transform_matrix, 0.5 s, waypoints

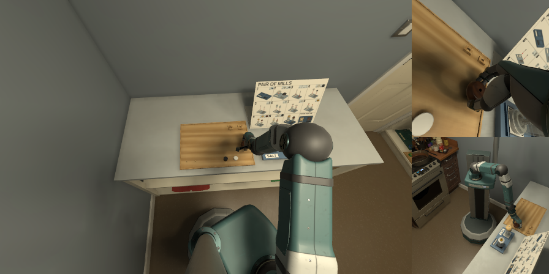R 372 475 32, 0 0 -100, 57 82 0, 49, tips 15 14 124, 24 77 125, 7 78 125. Base. Head 62 62. Camera -30 230 885, 22 42 -88, 88 -47 0
matrix: -0.822 0.570 -0.001 0.372 0.570 0.822 -0.003 0.475 0.000 -0.003 -1.000 0.032; gripper: 0.049; thumb: 0.015 0.014 0.124; index: 0.024 0.077 0.125; middle: 0.007 0.078 0.125
base: 0.000 0.000 0.000
head: 1.083 1.081

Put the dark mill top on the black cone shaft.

matrix: -0.802 0.597 0.000 0.387 0.597 0.802 -0.003 0.466 -0.001 -0.002 -1.000 0.085; gripper: 0.033; thumb: 0.016 0.028 0.122; index: 0.023 0.069 0.125; middle: 0.007 0.070 0.123
